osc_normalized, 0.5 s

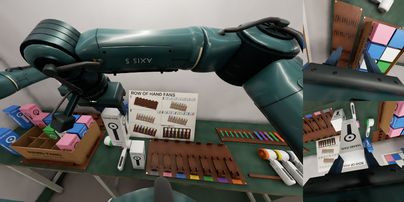R 350 150 359, 41 0 -91, 0 100 0, 55. L 557 475 221, 0 0 -100, -100 -1 0, 64. Base. Head 5 36. Camera 117 8 577, 81 7 -59, 9 -100 0

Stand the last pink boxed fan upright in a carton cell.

[0.000, 0.000, 0.000, 0.000, 0.000, 0.000, 0.06, 0.000, 0.000, 0.000, 0.000, 0.000, 0.000, -0.17, 0.000, 0.082, 0.000, 0.000, 0.000]
